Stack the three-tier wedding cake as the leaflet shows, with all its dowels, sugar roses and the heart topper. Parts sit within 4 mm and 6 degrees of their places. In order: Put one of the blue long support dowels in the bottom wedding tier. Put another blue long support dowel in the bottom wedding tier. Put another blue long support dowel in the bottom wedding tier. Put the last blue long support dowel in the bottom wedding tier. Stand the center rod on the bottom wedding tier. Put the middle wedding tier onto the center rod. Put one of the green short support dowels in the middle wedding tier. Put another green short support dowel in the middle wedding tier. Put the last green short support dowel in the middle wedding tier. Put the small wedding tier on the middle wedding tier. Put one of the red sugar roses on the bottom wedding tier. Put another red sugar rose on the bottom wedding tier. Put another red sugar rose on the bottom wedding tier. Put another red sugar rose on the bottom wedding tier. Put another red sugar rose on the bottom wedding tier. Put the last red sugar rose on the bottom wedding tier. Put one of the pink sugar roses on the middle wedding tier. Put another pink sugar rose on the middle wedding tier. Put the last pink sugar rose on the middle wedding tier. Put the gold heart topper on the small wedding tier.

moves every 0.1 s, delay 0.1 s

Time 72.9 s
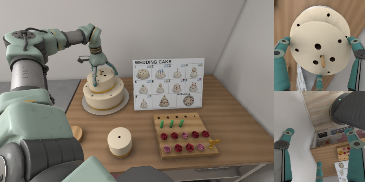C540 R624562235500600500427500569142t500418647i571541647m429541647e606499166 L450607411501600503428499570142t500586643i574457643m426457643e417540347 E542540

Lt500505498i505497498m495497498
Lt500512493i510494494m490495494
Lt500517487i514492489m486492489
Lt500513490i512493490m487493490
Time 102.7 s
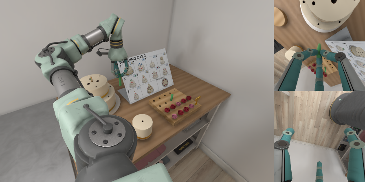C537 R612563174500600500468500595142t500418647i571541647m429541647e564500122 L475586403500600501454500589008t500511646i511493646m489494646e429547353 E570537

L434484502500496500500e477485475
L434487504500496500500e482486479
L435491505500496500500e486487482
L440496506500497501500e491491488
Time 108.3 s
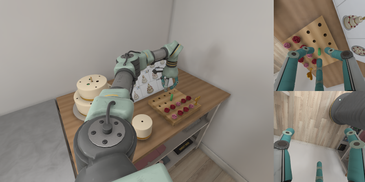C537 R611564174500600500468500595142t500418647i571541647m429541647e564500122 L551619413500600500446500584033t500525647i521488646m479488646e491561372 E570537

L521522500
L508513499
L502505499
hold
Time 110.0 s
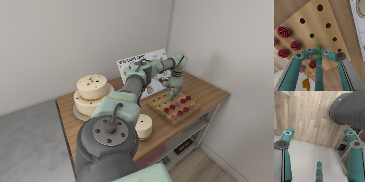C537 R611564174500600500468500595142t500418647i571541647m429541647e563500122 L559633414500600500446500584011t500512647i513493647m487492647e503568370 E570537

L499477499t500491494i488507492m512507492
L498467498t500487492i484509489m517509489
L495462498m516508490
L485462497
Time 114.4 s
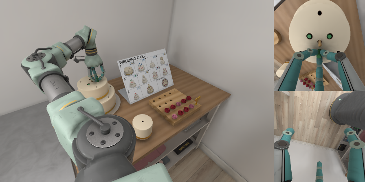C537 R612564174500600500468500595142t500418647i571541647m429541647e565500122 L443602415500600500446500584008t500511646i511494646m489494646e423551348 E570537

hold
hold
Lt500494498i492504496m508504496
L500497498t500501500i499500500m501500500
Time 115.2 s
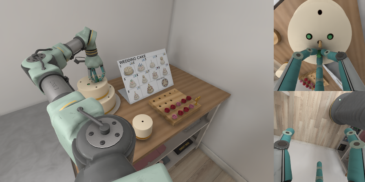C537 R612564174500600500468500595142t500418647i571541647m429541647e565500122 L443602415500600500446500584013t500514647i514493646m487493646e423551348 E570537

L503477494t500517500i513492500m486492500
L509479489t500522501i519488501m481488501e498495498
L521487480500501500500t500525500i523486500m477486500e494500494
L532494471t500526500i524486500m476486500e492505493
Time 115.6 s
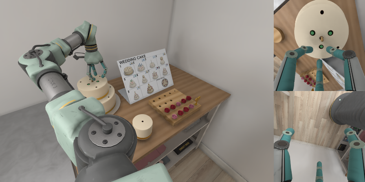C537 R612564174500600500468500595142t500418647i571541647m429541647e565500122 L445595413500600500446500584050t500534647i529484647m471484647e423548348 E570537

L540501463500502500500t500527500i525486500m476486500e490510491
L544504458500502500500t500527500i525486500m476486500
L547508457i516490499
L547510457499502499500t500509499
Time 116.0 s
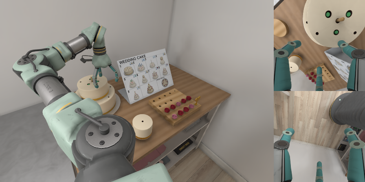C537 R612564174500600500468500595142t500418647i571541647m429541647e565500122 L459596401499600501448499586119t500568647i559466647m442467647e419551345 E570537

L547512457499502499500
Re500500500 L547513458499503499500i501500500e507518507
L547514458e511519511
L546515458500502500500e513519513
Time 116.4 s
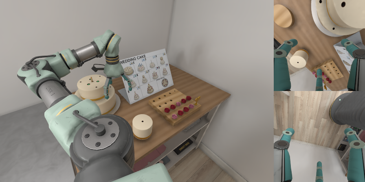C537 R612564174500600500468500595142t500418647i571541647m429541647e565500122 L476600386500600500450500587130t500573647i563463646m437464647e419556346 E570537

L546516458500502500500e517517516
L545517458e520515518
L545519458499502499500e525514520
L543521459499502499500e528511521
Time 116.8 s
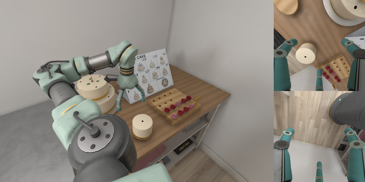C537 R612564174500600500468500595142t500418647i571541647m429541647e564500122 L494607369499600501452499588130t500573647i563464647m437464647e427563353 E570537

L539523463499502499500e528508520
L532525468500502499500e526507517
L522524477
L512522486500501499500
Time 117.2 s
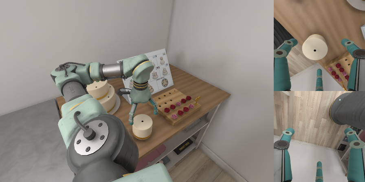C537 R612564174500600500468500595142t500418647i571541647m429541647e564500122 L505615358500600500454499589130t500573647i563464647m437464647e434565358 E570537

L504514494
hold
L500500499
hold
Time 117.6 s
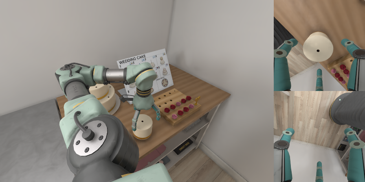C537 R612564174500600500468500595142t500418647i571541647m429541647e564500122 L507620356500600500455500589130t500573647i563464647m437464647e437566359 E570537

hold
L499499499
hold
L498499500
hold
L499499500
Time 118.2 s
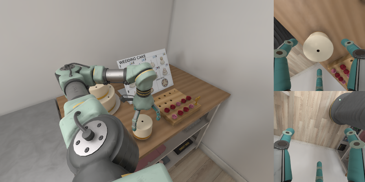C537 R612564174500600500468500595142t500418647i571541647m429541647e564500122 L507621356500600500455500589130t500573647i563464647m437464647e437566359 E570537

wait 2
L499500497t500495500i496502500m504502500
L500501496
L500504495t500499500i499501500m501500500
L500508496t500496501i494503501m505503501
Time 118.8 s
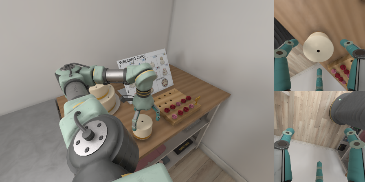C537 R612564174500600500468500595142t500418647i571541647m429541647e564500122 L507621356500600500455500589123t500569647i561465647m440465647e437566359 E570537

L499516498t500499500i499501500m501501500
L499523499t500497501i493504501m506503501
L499526499t500501499i501499499m499499499
L499524499
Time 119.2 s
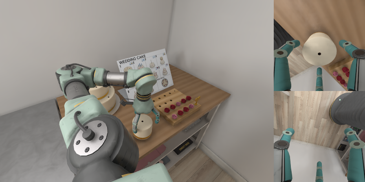C537 R612564174500600500468500595142t500418647i571541647m429541647e564500122 L507626355500600500455500589117t500567647i557467647m443467647e437567359 E570537

L499516499
L499507499500500500500i502499500
hold
hold
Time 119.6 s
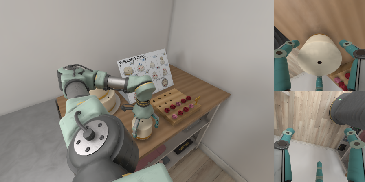C537 R612564174500600500468500595142t500418647i571541647m429541647e564500122 L507633355500600500455500589121t500568646i559466646m441466646e437567359 E570537

Lt500495500i496503500m504502500
Lt500494500i495503500m504503500
Lm505503500
Li495503500m505503500
Li495503500m505503500
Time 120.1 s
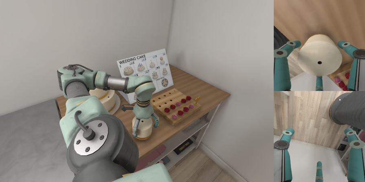C537 R612564174500600500468500595142t500418647i571541647m429541647e564500122 L507633355500600500455500589109t500563646i554469646m446469646e437567359 E570537

Lt500498500i495503500m505503500
Lt500497500i495503500m505503500
Lt500496500i495503500m505503500
Lt500496500i495503500m505503500
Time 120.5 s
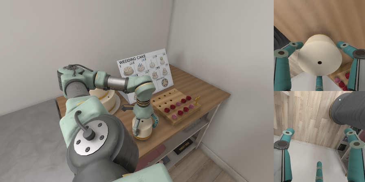C537 R612564174500600500468500595142t500418647i571541647m429541647e564500122 L507633355500600500455500589099t500560646i549472646m451472646e437567359 E570537

Lt500496500i499500500m501500500
Lt500496500
L499499500i494503500m506503500
Lt500494501i488507500m511507500
Lt500490501i484510499m516510499
Li485509499m515509499
Lt500490500
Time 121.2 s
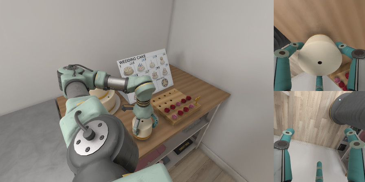C537 R612564174500600500468500595142t500418647i571541647m429541647e564500122 L507633355500600500455500589092t500556647i546473647m454473647e437567359 E570537

Lm514507499
hold
L499498499
L499492499
L499485500
L495475503500501500500e496501497
L489468508
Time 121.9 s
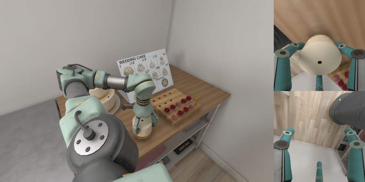C537 R612564174500600500468500595142t500418647i571541647m429541647e564500122 L507629355500600500455500589091t500556647i546474647m455474647e436567358 E570537

L479459516500502500500
L470455523500502500500
L463453528500502500500
L459455531500503500500i488507499m512508499
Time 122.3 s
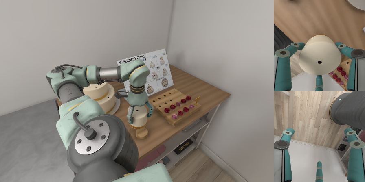C537 R612564174500600500468500595142t500418647i571541647m429541647e564500122 L498615363500600500457500590090t500556647i545474647m455474647e428565353 E570537

L458457533e479484483
L457458533501503501500
L456460534501503501500
L455462534501503501500
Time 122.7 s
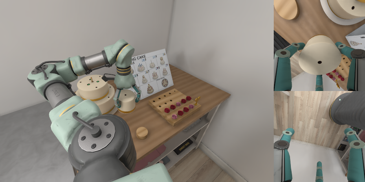C537 R612564174500600500468500595142t500418647i571541647m429541647e565500122 L483602375500600500460500592090t500556647i545474647m456474647e421559347 E570537

L454464535500503500500
L453466535500503500500
L452467536501503500500e495473491
L452469537501503500500i489508499m510508499e499476495
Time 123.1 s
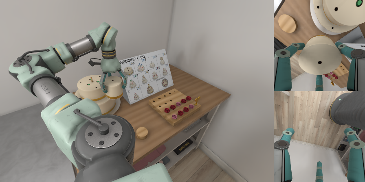C537 R612564174500600500468500595142t500418647i571541647m429541647e565500122 L467590388500600499463501593090t500556647i545474647m456475647e417548342 E570537

L451471537501503500500e502475497
L450472537501503501500e506472500
L449475538501503501500
L450479537501503501500
